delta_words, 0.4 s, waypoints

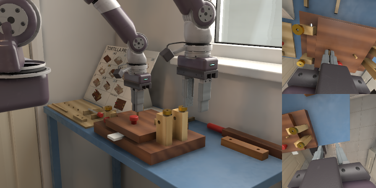R 137 219 775, 0 100 0, 59 1 -81, 42. L -14 307 1052, 0 100 0, 59 0 -80, 7. Base. Camera 409, 0 24 97, 100 1 0

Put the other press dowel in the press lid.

R right 0 L down 10 tipaway 0 close 7 B499500500
